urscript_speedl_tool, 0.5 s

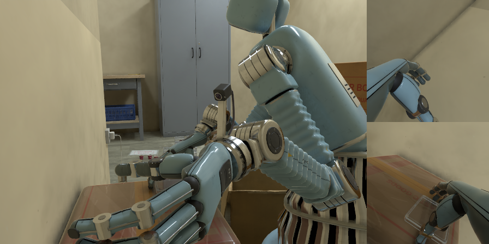R -16 317 819, 12 96 -25, -94 3 -35, 108, tips 14 48 129, 27 182 113, 6 179 123, -13 173 117, -35 168 90. L -81 128 290, -99 9 6, 5 -11 99, 108, tips 16 -23 126, 25 -155 127, 7 -155 127, -11 -156 122, -28 -156 103. Camera 795, 0 17 99, 100 3 0

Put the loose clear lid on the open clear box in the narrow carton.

speedl(in_tool([0.000, 0.000, 0.000, 0.00, 0.00, 0.00]), a=5) # right
rq_move(13) # right
set_thumb([0.000, 0.019, 0.000]) # right
set_index([0.000, 0.000, 0.000]) # right
set_middle([0.000, 0.000, 0.000]) # right
set_ring([0.000, 0.000, 0.000]) # right
set_little([0.000, 0.000, 0.000]) # right
speedl(in_tool([0.000, 0.000, 0.000, 0.00, 0.00, 0.00]), a=5) # left
rq_move(0) # left
set_thumb([0.000, 0.000, 0.000]) # left
set_index([0.000, 0.000, 0.000]) # left
set_middle([0.000, 0.000, 0.000]) # left
set_ring([0.000, 0.000, 0.000]) # left
set_little([0.000, 0.000, 0.000]) # left
